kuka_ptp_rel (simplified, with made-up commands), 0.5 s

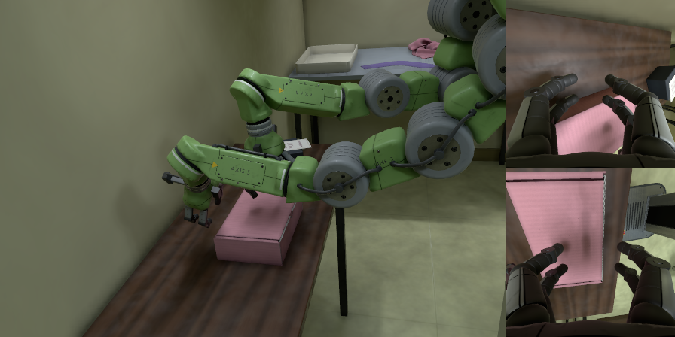R joints -18 2 79 26 123 148 -35, 512 -48 135, -11 1 -99, -99 11 11, 79, tips 19 -48 147, 18 47 147, -18 47 147, -18 -47 147. L joints -8 36 17 47 64 -102 119, 683 -16 97, 17 -55 -81, -25 -83 51, 40, tips 19 28 146, 18 -27 146, -18 -28 147, -18 28 147. Torso joints 685. Base. Camera 306 914 673, 23 -87 -44, -97 -20 -12

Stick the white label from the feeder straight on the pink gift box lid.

R: PTP_REL {A1 -0.02, A2 0.12, A3 0.81, A4 -0.64, A5 -0.58, A6 0.71, A7 -0.56}
L: PTP_REL {A1 0.89, A2 -0.01, A3 1.99, A4 0.22, A5 1.68, A6 -3.20, A7 1.94}
L: GRIP(39.8)
